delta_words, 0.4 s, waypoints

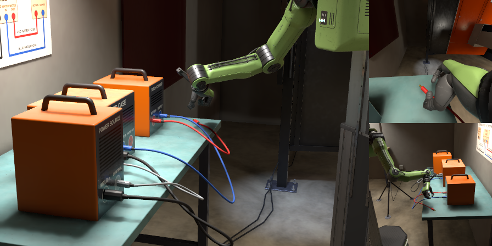R 51 504 2067, -30 88 37, 65 -9 75, 14, tips 17 26 106, 17 68 108, 6 43 74, -10 40 66. Base. Camera 588, 0 27 96, 100 -1 0

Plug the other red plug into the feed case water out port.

R right 24 down 56 away 24 tipnear 1 cw 7 tipleft 3 open 1t500500500i500501499m500500499r500500500 B500500500
